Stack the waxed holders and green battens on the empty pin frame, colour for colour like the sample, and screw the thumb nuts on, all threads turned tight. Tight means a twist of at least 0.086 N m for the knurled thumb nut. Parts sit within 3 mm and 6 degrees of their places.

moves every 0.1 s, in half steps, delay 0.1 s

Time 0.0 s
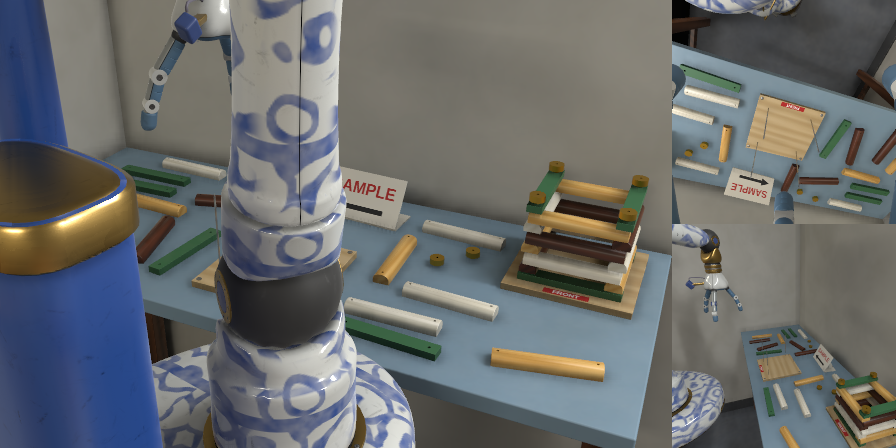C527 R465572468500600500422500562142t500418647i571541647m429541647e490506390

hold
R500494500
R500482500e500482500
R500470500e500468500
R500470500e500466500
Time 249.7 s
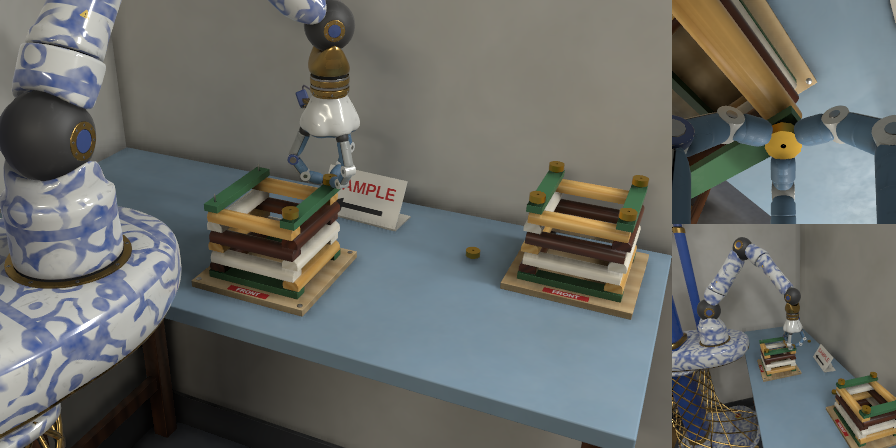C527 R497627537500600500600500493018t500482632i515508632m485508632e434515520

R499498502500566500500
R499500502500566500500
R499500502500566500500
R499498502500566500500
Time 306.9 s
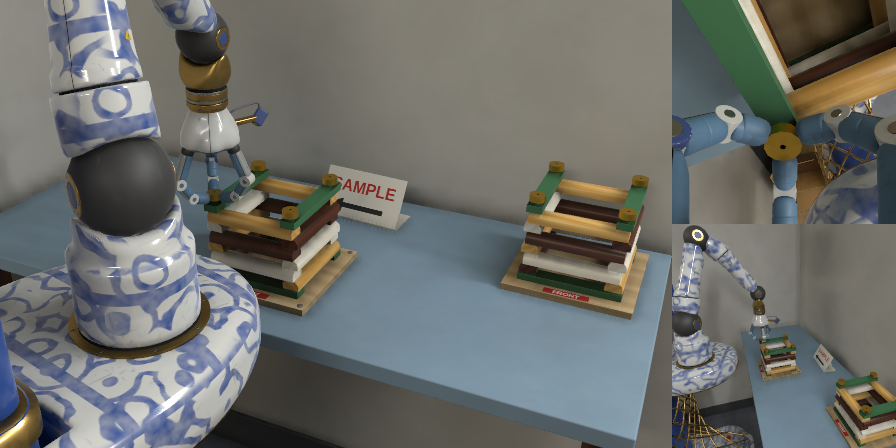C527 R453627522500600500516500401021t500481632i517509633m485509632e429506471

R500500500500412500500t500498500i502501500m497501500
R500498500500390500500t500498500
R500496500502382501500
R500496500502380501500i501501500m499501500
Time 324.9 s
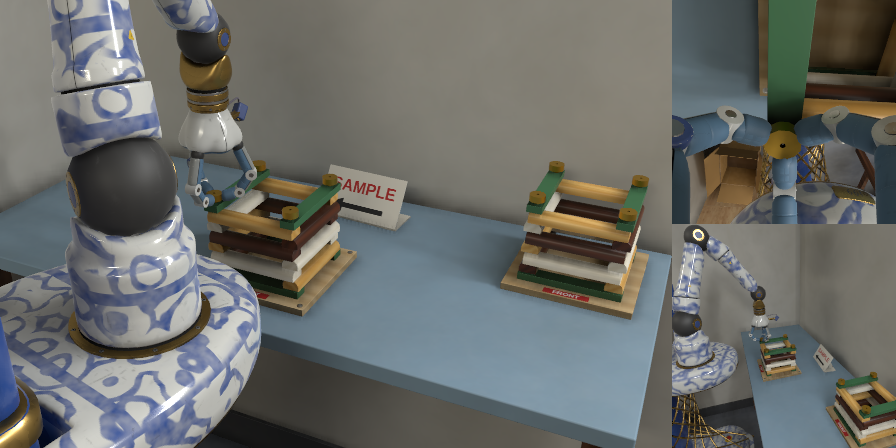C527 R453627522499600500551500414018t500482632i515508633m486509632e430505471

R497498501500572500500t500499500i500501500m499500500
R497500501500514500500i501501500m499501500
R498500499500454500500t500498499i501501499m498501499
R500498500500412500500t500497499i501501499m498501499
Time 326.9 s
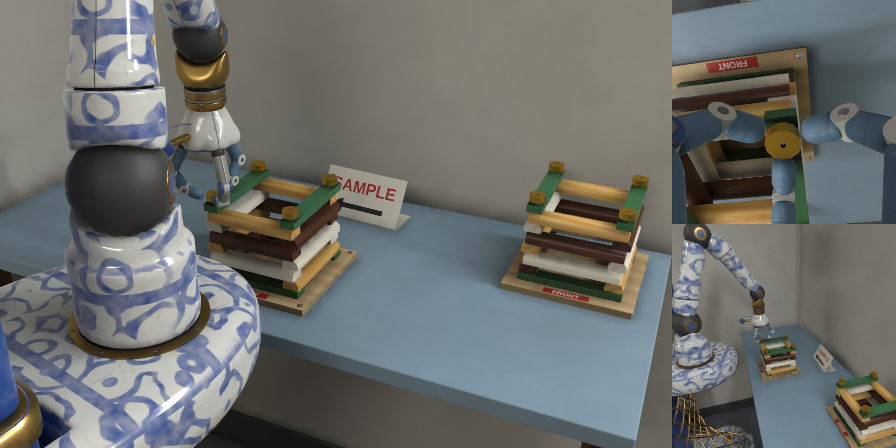C527 R452627522500600500446500584029t500477632i519511632m480511632e442504468

R500498500500382500500
R501500498500382500500
R500500500500380500500
R500500500500380500500
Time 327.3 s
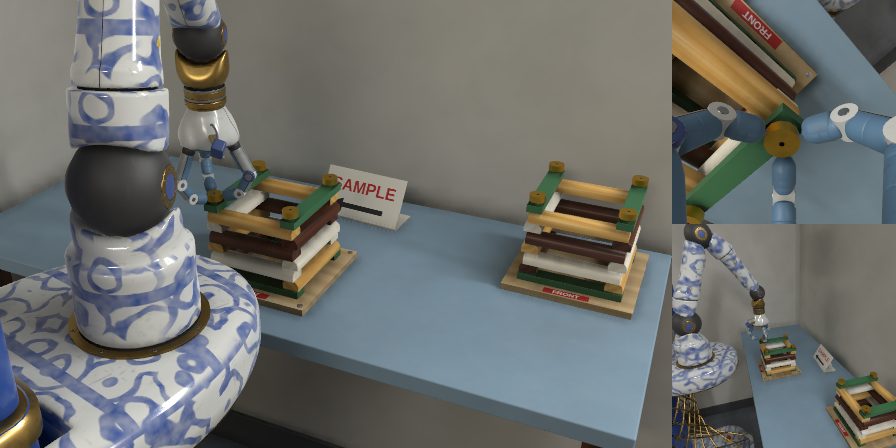C527 R452627522500600500400500500029t500477632i519511632m480511632e446504467

R500500500500380500500
R501502498500380500500
R500502500500384500500t500503500i498499500m502499500
R500502500500400500500t500505500i496498500m504498500
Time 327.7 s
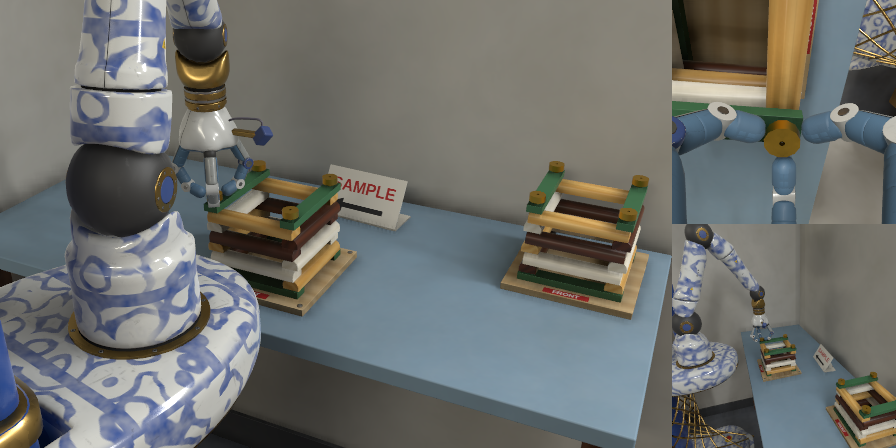C527 R452627522500600500436500423028t500478632i519511632m481511632e449504467

R500502500500424500500
R501500498500458500500t500504500i496498500m504498500
R500500500500486500500t500498500i501500500m504498500
R500500500m504497500
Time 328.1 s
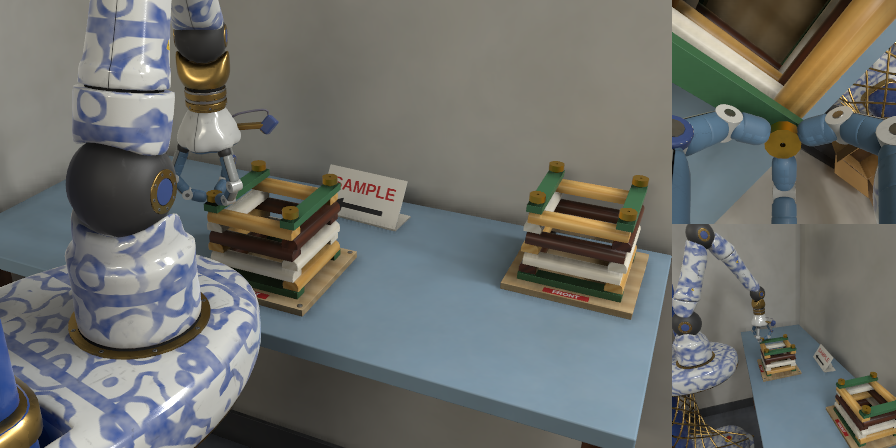C527 R452627522500600500468500405021t500481633i516510633m485509633e450504467

Rt500502499i498498499m502499499e493500502
Rt500505498i493496497m504497496
Rt500506497i492495496m506497495
R500500500500502500500m506496495
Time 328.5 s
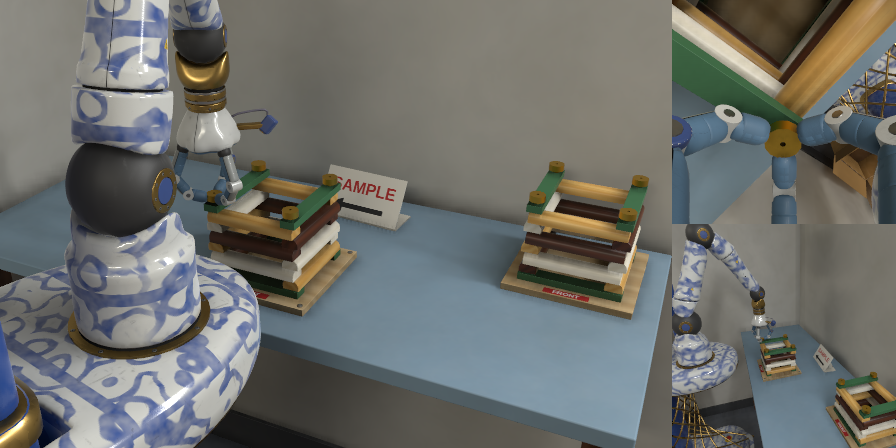C527 R452627522500600500468500405019t500481632i515509632m486508632e449504468

R500500500500512500500t500507496i491494494m508495494
R500498500500528500500m509495494
R500498500500562500500
R500498500500594500500
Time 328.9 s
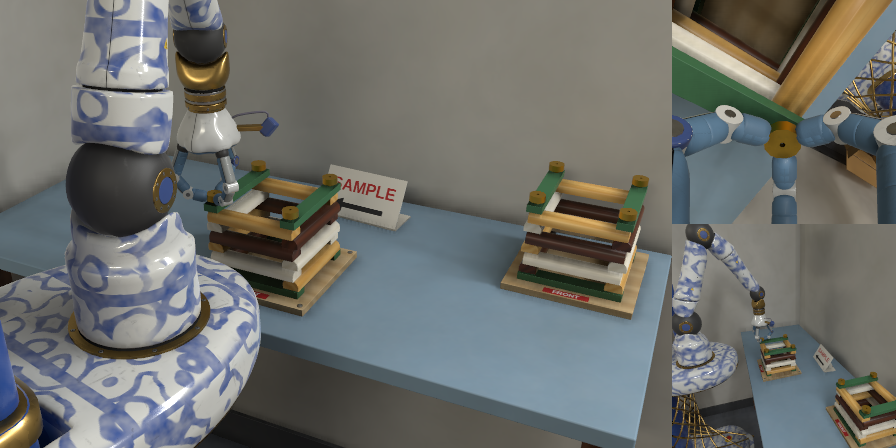C527 R452627522500600500454500411019t500481632i515509632m486508632e449504468

R500498500500610500500t500507496i490494493m509494494
R500498500500610500500t500508495i489494492m510493492
R501498498500612500500t500509494i487493491m512492491
R501498498500612500500t500510494
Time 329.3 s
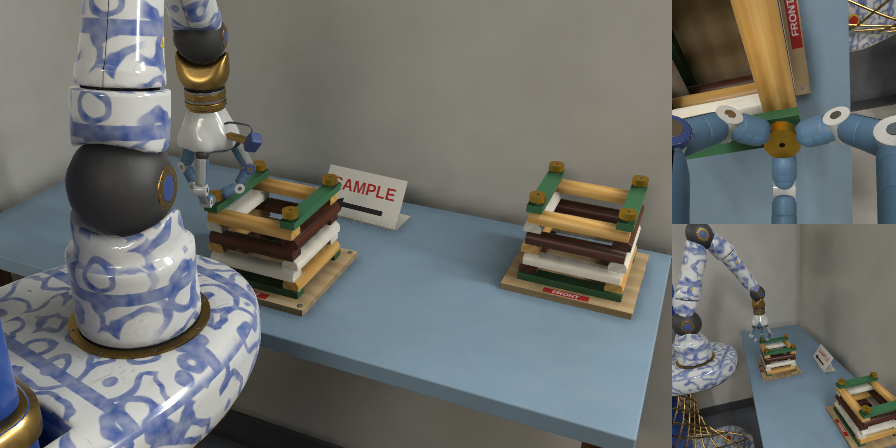C527 R452627522500600500402500481019t500481632i515509632m486508632e446504468

R501498498500614500500
R501498498500612500500
R501498498498612499500
R501498498498612499500e482500503
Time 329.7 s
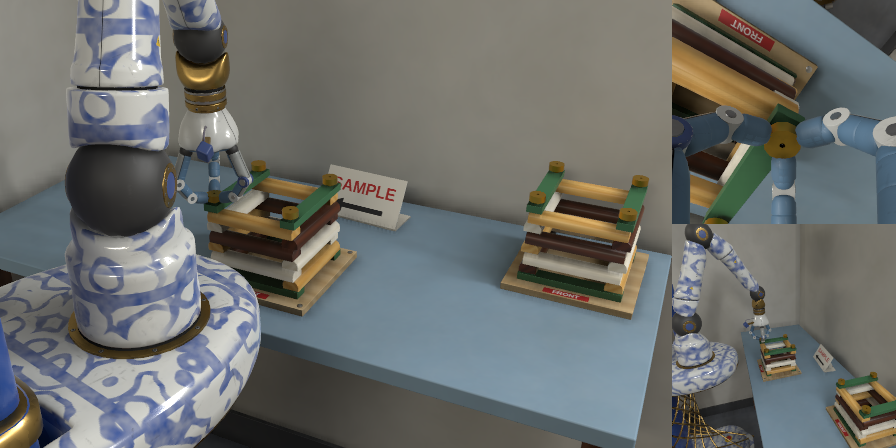C527 R452627522500600500420500561019t500482632i514510632m486508632e444504468

R499498497500612500500
R499498496500612500500
R499498496500612500500
R499498497500612500500
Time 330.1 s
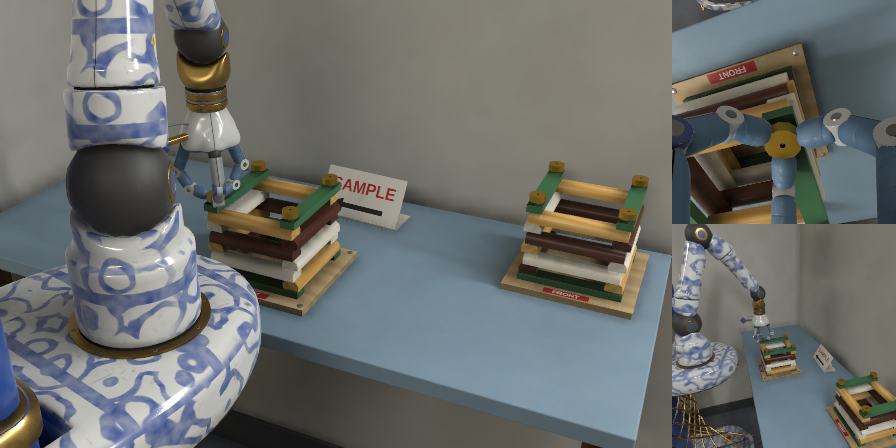C527 R453627522500600500492500600019t500482632i514510632m485508632e441504469

R499498497500612500500
R497498497500606500500i488491490m513492491
R497498497500578500500
R497498497500548500500
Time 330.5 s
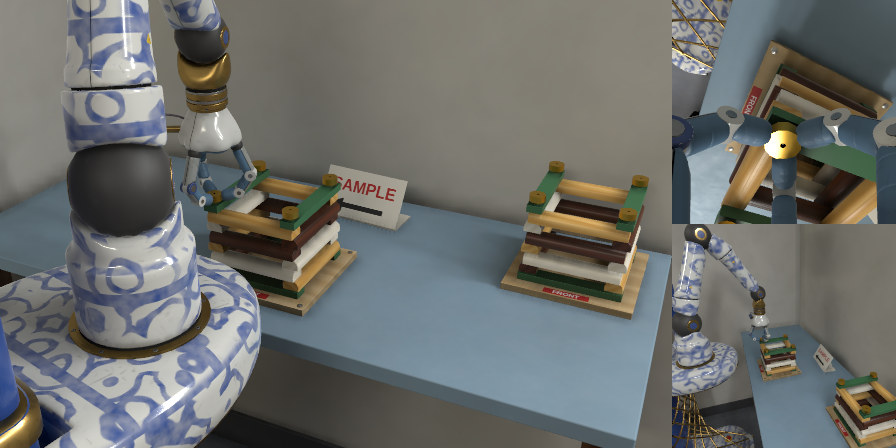C527 R453627522500600500561500580019t500482632i514510632m486509632e439504469

R497498497500546500500e487500502
R497498497500558500500
R497498497498564499500
R497498497500566500500
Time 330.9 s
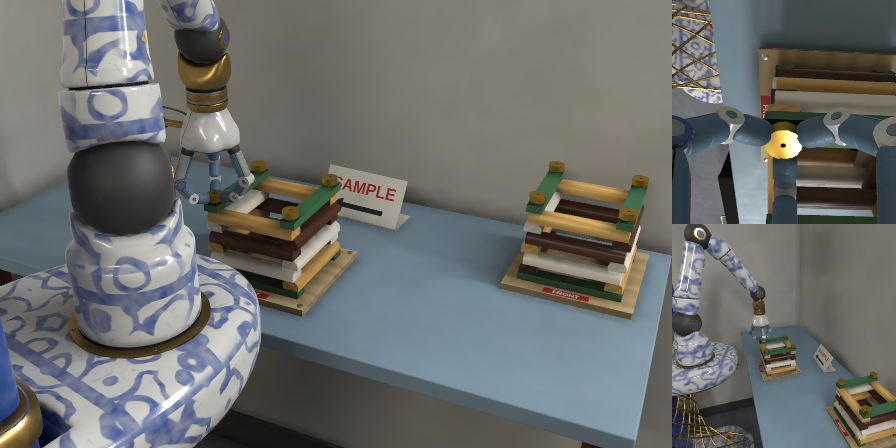C527 R453627522500600500587500549019t500482632i515510632m486509632e436504470

R496498499500566500500
R496498499500568500500
R496498499500568500500
R496498499500568500500
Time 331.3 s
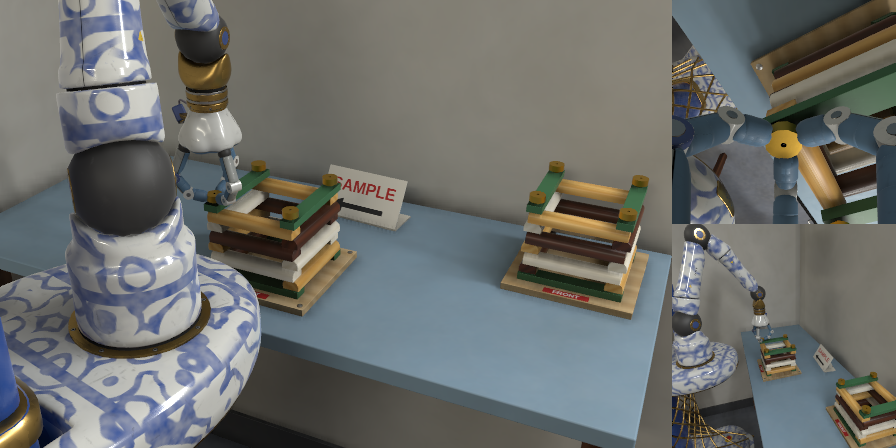C527 R453627522500600500600500501019t500482632i515509632m486510632e434504470

R496498499500566500500i485492489
R496498501500566500500
R496498501500566500500
R498498499500568500500
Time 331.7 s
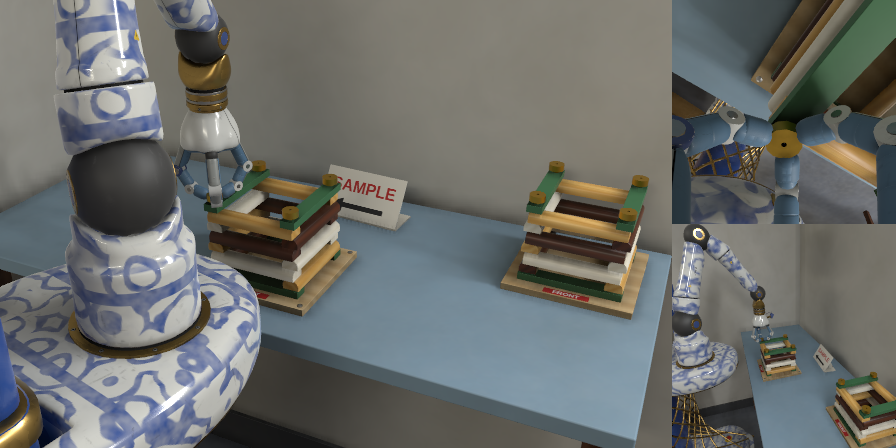C527 R453627522500600500588500453018t500483632i516509632m487510632e432505470

R498498499500568500500
R497498501500566500500i484494489m510489491e480506502
R497500501500566500500
R497498501500566500500t500508495i485495490m509490492
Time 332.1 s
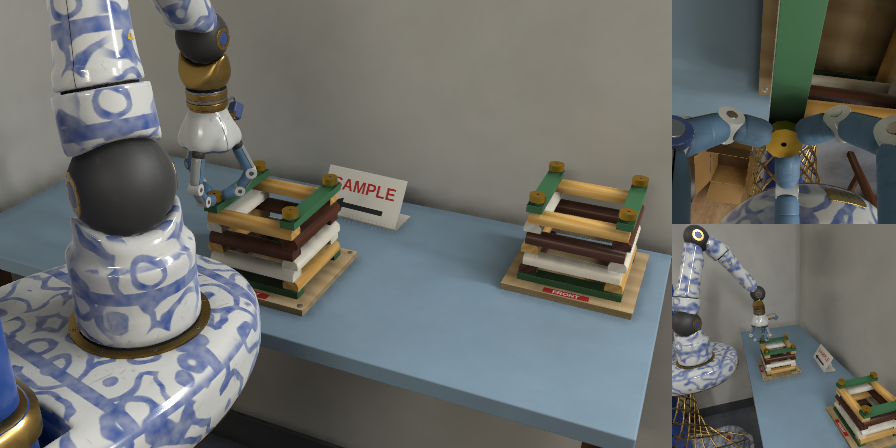C527 R453627522500600500555500417019t500483632i516509632m487510632e428506471

R498498499500566500500t500509494i484494489m510489491
R498500499500568500500
R498500499500568500500i483495489
R500498500500564500500m510488491
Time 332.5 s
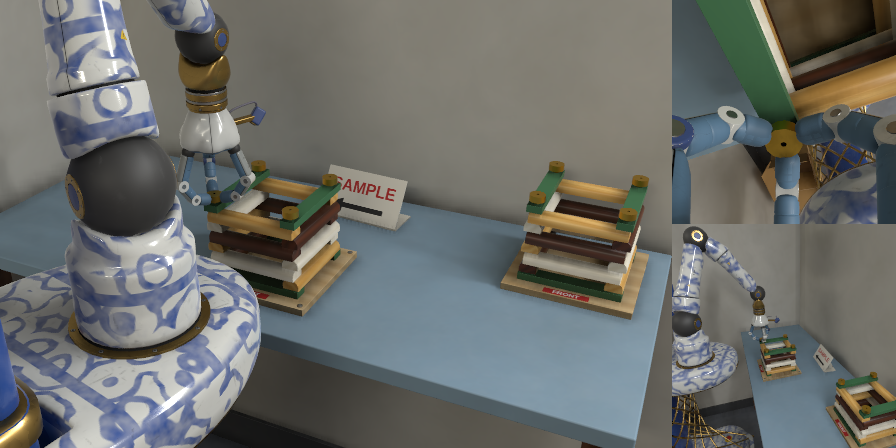C527 R452627522500600500515500401019t500482632i516508632m487510632e426506471

R500498500500550500500
R500500500500534500500
R500500500500526500500
R500500500500490500500i483497489m509487491
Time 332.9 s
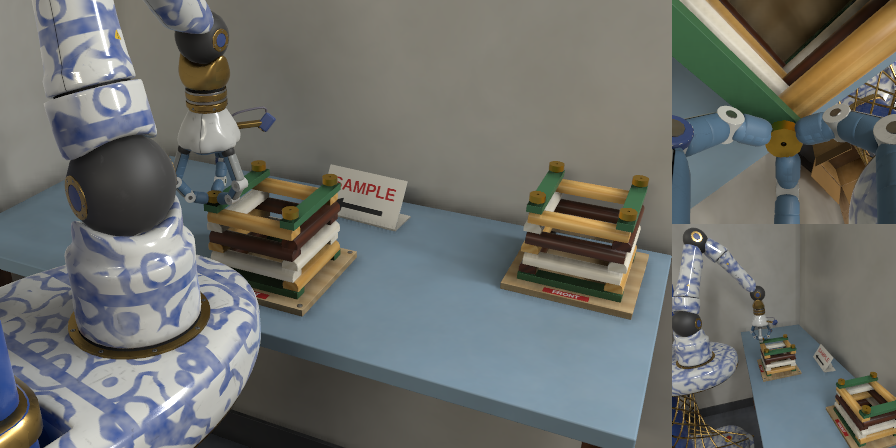C527 R452627522500600501480501402019t500482632i516508632m488511632e423507472

hold
hold
hold
hold
R500500500500504500500t500505497i491498495m506493496
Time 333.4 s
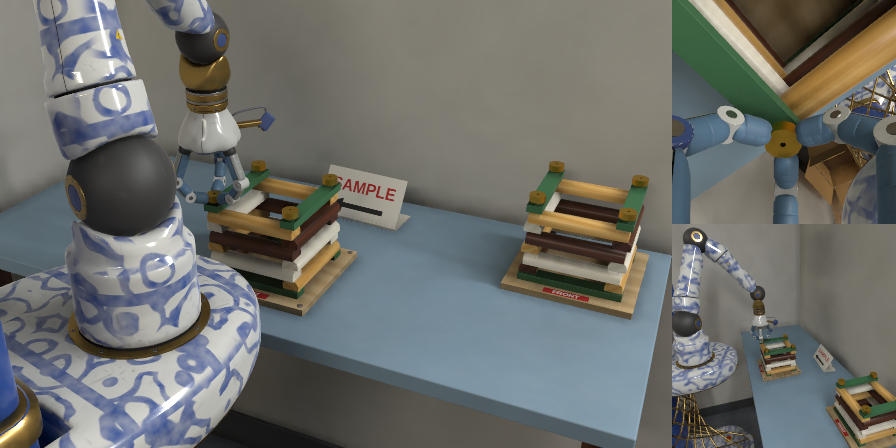C527 R453627522499600500489500401018t500482632i515509632m487510632e424507472

R500498500500508500500t500501500i499500500m501499500
Rt500499500i501500500m499500500
R500496500500504500500t500498500i501501500m498501500
R500484500500498500500t500498499i502501499m498501499
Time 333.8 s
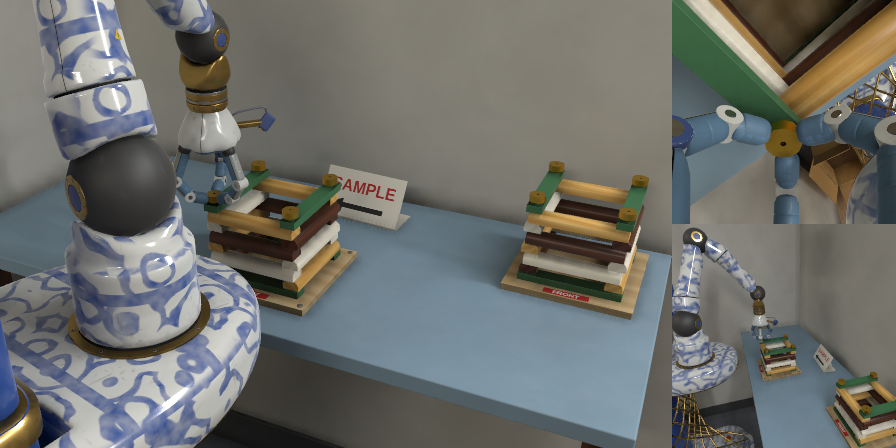C527 R453627522499600500486500401020t500481633i516509633m487510633e423507472

R500466500500494500500t500498499m497501499
R500444500501494498500t500494500i506503500m492503500
R500426500
R499418497498500499500i504503501
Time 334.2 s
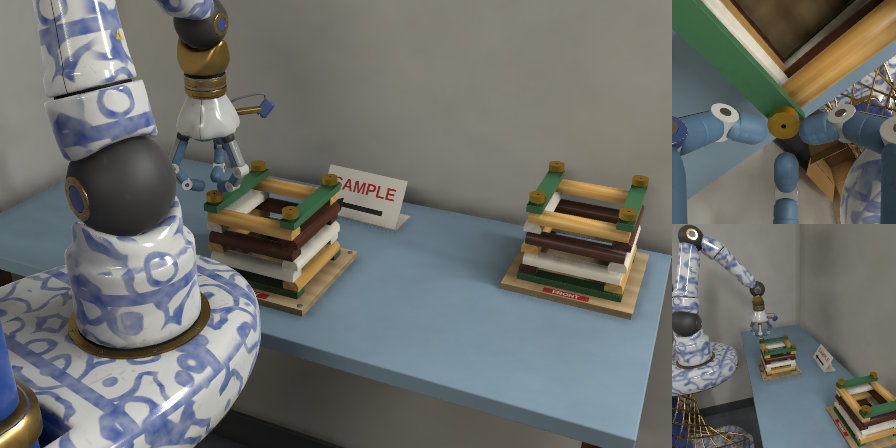C527 R452618522500600501489501401030t500476632i520511632m481512632e428503462

R501420496
R501438496m499500500
R501458496e522494473
R501478498e499498489
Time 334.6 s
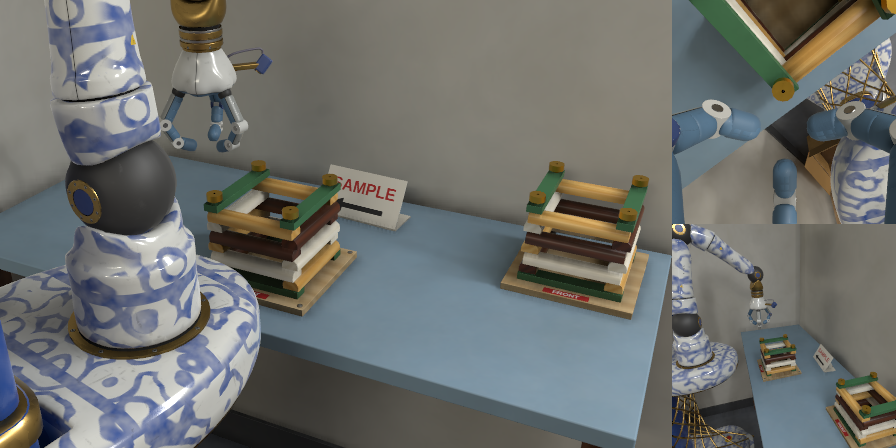C527 R453603521500600501488501401037t500474632i522513633m477514633e437500452

Re494500498
hold
hold
hold
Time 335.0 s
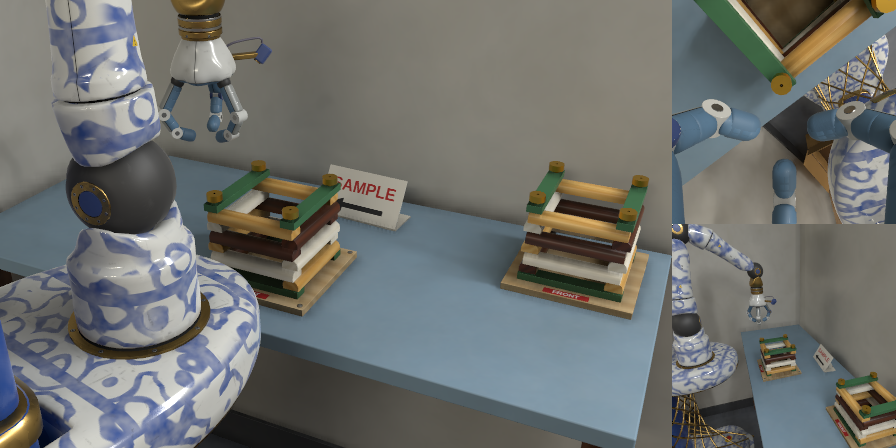C527 R453601521500600500488500401037t500474632i522513633m477514633e436500451

hold
hold
hold
hold
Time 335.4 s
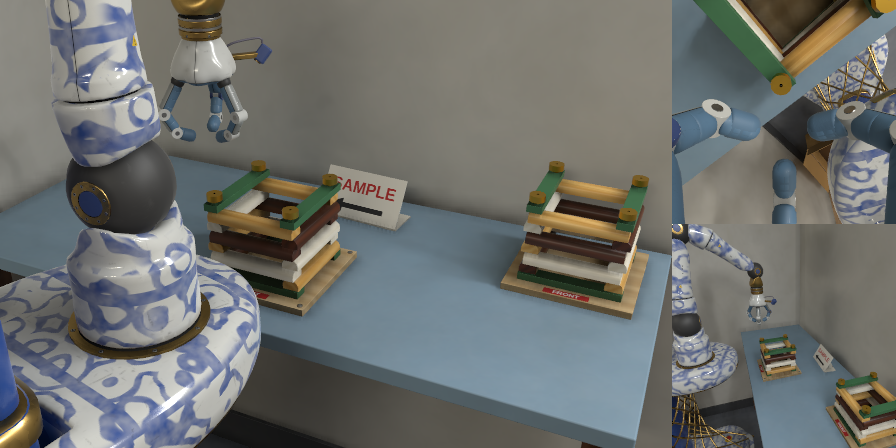C527 R453601521500600500488500401037t500474632i522513633m477514633e436500451

hold
hold
hold
hold
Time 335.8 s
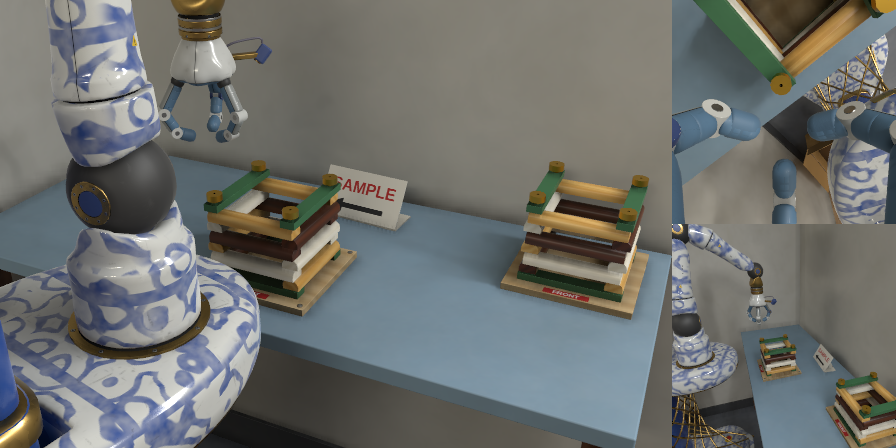C527 R453601521500600500488500401037t500474632i522513633m477514633e436500451

done
